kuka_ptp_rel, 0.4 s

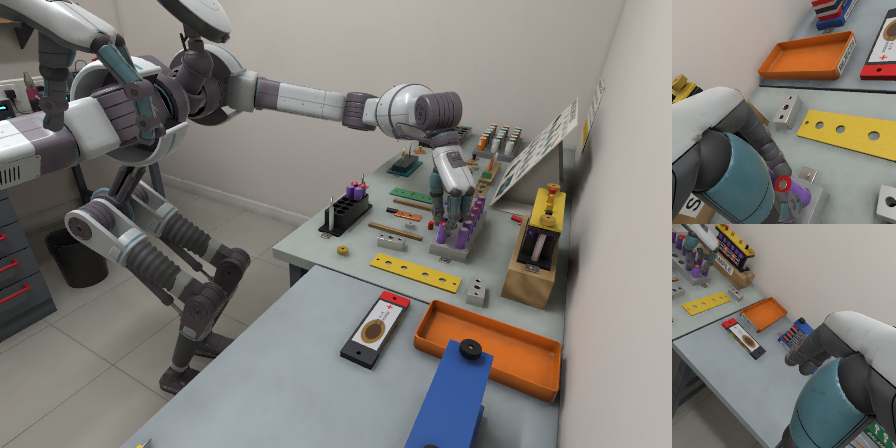R joints 147 111 -54 126 -72 102 -162, 341 -542 1161, 1 0 -100, 100 1 1, 119, tips 21 -14 152, 30 130 154, 6 130 155. L joints 116 16 -71 83 73 -67 6, 832 -171 877, 1 0 -100, -53 85 0, 5, tips 22 -39 153, 24 -76 155, 9 -54 91. Torso joints 269. Base. Camera 733 -971 1296, -16 86 -49, 98 20 2

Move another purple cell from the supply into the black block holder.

L: PTP_REL {A1 1.00, A2 -0.23, A3 0.78, A4 -0.15, A5 0.67, A6 -1.21, A7 0.03}
L: GRIP(0.0)
L: SET_thumb({thumb_x 0.0, thumb_y -4.0, thumb_z -0.5})
L: SET_index({index_x 0.2, index_y 2.6, index_z -0.6})
L: SET_middle({middle_x 0.0, middle_y -0.1, middle_z -3.3})
